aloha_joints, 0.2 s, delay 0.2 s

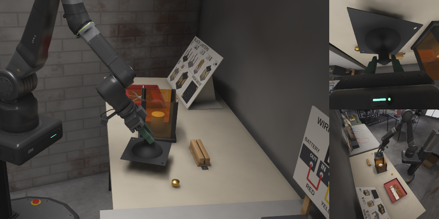R joints -4 35 97 55 21 -75, 585 65 116, 53 33 -78, -52 85 1, 41. Torso joints 429. Base. Camera 1028 -964 738, -33 85 -42, 92 39 8
[-0.070, 0.613, 1.696, 0.964, 0.364, -1.309, 0.37, 0.429, 0.000, 0.000, 0.000]

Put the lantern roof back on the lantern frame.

[-0.199, 0.406, 1.680, 0.565, 0.488, -0.834, 0.28, 0.430, 0.000, 0.000, 0.000]
